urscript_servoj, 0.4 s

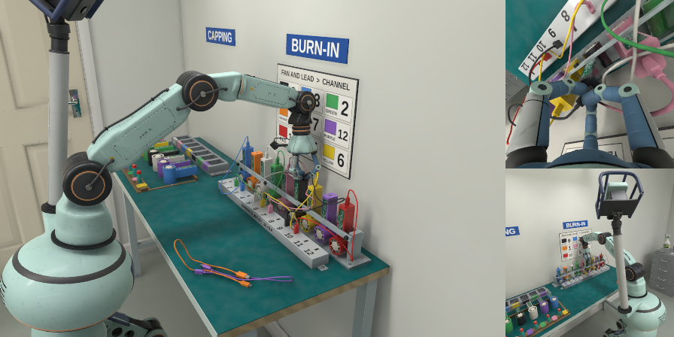R joints 4 41 56 -9 75 -23, 608 -81 161, -4 -15 -99, 93 36 -10, 2, tips 0 -12 133, -2 -2 120, -9 8 133. Torso joints 208. Base. Camera -134 -1077 683, 45 81 -37, 87 -49 -1
servoj([0.0663, 0.7204, 0.9727, -0.1525, 1.3073, -0.3961])
rq_move(251)
set_thumb([0.000, -0.012, 0.133])
set_index([-0.002, -0.002, 0.120])
set_middle([-0.009, 0.008, 0.133])
set_torso([0.208])
set_base([0.000, 0.000, 0.0000])

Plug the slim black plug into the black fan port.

servoj([0.0636, 0.7177, 0.9722, -0.1505, 1.3110, -0.3949])
rq_move(255)
set_thumb([0.000, 0.002, 0.123])
set_index([0.000, 0.000, 0.125])
set_middle([0.007, -0.004, 0.119])
set_base([0.000, 0.000, 0.0002])
